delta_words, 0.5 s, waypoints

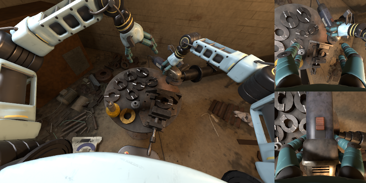R 208 419 490, -16 96 25, 89 3 46, 55, tips 19 -36 130, 19 35 131, -19 41 131, -19 -41 131. L 22 238 388, 43 86 26, 90 -43 -8, 107, tips 19 61 132, 19 -61 132, -19 -61 132, -19 61 132. Base. Head 9 54. Camera 1336, 0 81 58, 100 0 0

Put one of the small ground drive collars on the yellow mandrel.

R right 5 down 80 away 15 cw 1 tipright 1 close 14t500526493i501459485m501456487r501543487 L left 40 down 120 near 10 tipaway 3 cw 6 tipleft 16 open 1t500500500i500500500m500499500r500500500 B500500500
